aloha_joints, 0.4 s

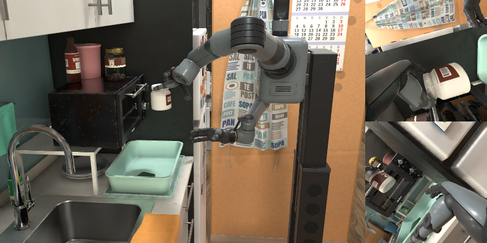R joints -9 45 -67 124 91 54 15, 358 -22 139, 60 80 1, 80 -60 -3, 96, tips 17 -13 122, 29 106 123, 6 107 125, -18 108 121. L joints 100 91 -101 139 145 6 -116, 524 58 389, 85 -34 -40, 32 94 -12, 38, tips 17 -14 124, 28 -93 126, 6 -45 63, -14 -43 56. Torso joints 859. Camera 252 1530 689, 12 -95 -29, -99 -12 -2
[1.738, 1.585, -1.757, 2.434, 2.531, 0.106, -2.019, 0.40, 0.017, -0.014, 0.124, 0.028, -0.093, 0.126, 0.006, -0.045, 0.063, -0.014, -0.043, 0.056, -0.152, 0.783, -1.174, 2.161, 1.580, 0.944, 0.260, 1.00, 0.017, -0.013, 0.122, 0.029, 0.106, 0.123, 0.006, 0.107, 0.125, -0.018, 0.108, 0.121, 0.859]

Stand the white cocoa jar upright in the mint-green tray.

[1.590, 1.368, -1.845, 2.380, 2.583, 0.434, -2.191, 0.24, 0.023, -0.054, 0.112, 0.024, -0.050, 0.120, 0.006, -0.045, 0.063, -0.013, -0.043, 0.056, -0.152, 0.782, -1.176, 2.157, 1.576, 0.945, 0.264, 1.00, 0.017, -0.014, 0.121, 0.029, 0.107, 0.123, 0.006, 0.108, 0.124, -0.018, 0.107, 0.121, 0.860]
